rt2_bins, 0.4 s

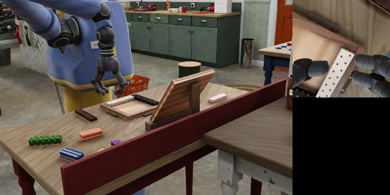R 539 -198 71, -1 1 -100, -88 -48 0, 37, tips 0 -30 158, 15 29 161, -15 29 161. Base. Camera 1803 -878 524, -78 54 -32, 58 81 -4

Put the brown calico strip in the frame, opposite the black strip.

0 137 101 128 127 128 184 193 128 128 128 128 128 128 128 128 128 128 128 128
